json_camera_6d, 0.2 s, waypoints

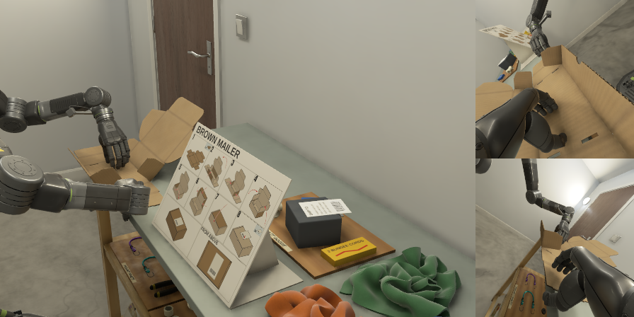R -320 137 1568, -14 60 78, -26 -79 56, 50, tips 15 14 124, 21 79 125, 4 79 125, -12 80 121, -27 82 110. L -419 15 1847, 3 92 39, -52 -32 79, 50, tips 15 -14 124, 21 -79 126, 4 -79 126, -13 -80 122, -28 -82 109. Base. Camera 1571, -1 -92 -39
{"right": {"position": [-0.320, 0.137, 1.568], "rotation": [-0.954, 0.129, -0.272, -0.265, -0.787, 0.557], "gripper": 0.050, "thumb": [0.015, 0.014, 0.124], "index": [0.021, 0.079, 0.125], "middle": [0.004, 0.079, 0.125], "ring": [-0.012, 0.080, 0.121], "little": [-0.027, 0.082, 0.110]}, "left": {"position": [-0.419, 0.015, 1.847], "rotation": [-0.852, 0.224, -0.472, -0.522, -0.322, 0.790], "gripper": 0.050, "thumb": [0.015, -0.014, 0.124], "index": [0.021, -0.079, 0.126], "middle": [0.004, -0.079, 0.126], "ring": [-0.013, -0.080, 0.122], "little": [-0.028, -0.082, 0.109]}, "base": [0.000, 0.000, 0.000]}

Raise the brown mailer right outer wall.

{"right": {"position": [-0.321, 0.066, 1.582], "rotation": [-0.954, 0.128, -0.271, -0.265, -0.785, 0.560], "gripper": 0.049, "thumb": [0.015, 0.014, 0.124], "index": [0.021, 0.079, 0.125], "middle": [0.004, 0.080, 0.125], "ring": [-0.013, 0.080, 0.121], "little": [-0.027, 0.082, 0.110]}, "left": {"position": [-0.422, 0.026, 1.853], "rotation": [-0.854, 0.214, -0.474, -0.519, -0.315, 0.794], "gripper": 0.048, "thumb": [0.017, -0.017, 0.125], "index": [0.021, -0.078, 0.125], "middle": [0.003, -0.079, 0.126], "ring": [-0.013, -0.081, 0.122], "little": [-0.028, -0.082, 0.109]}, "base": [0.000, 0.001, 0.000]}
